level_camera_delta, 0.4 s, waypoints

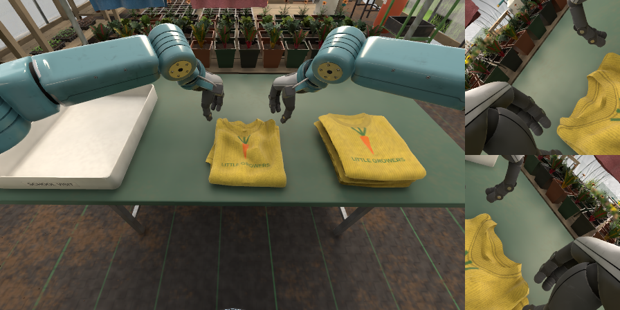R 130 347 440, -1 100 0, -34 0 94, 32, tips 15 23 124, 21 70 126, 4 70 125. L -55 346 448, -1 100 0, -35 0 -94, 32, tips 15 -24 124, 21 -70 125, 4 -70 125. Base. Head 0 50. Camera 435, 0 77 64, 100 0 0

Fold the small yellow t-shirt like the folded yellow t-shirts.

R486532508491507504501t500500500i500500500m500500500 L523532511491498493501t500500500i500500500m500500500 E500500
